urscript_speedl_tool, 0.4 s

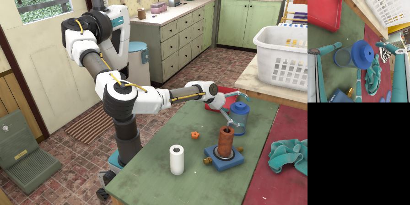R 361 655 855, 77 60 23, 54 -40 -74, 125, tips 0 -69 199, 60 34 199, -60 35 200. Camera 771, -4 56 83, 100 7 0

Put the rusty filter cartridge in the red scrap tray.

speedl(in_tool([0.016, 0.013, -0.147, 0.00, 0.00, 0.00]), a=5)
rq_move(72)
set_thumb([0.000, 0.000, 0.000])
set_index([0.000, 0.000, 0.000])
set_middle([0.000, 0.000, 0.000])
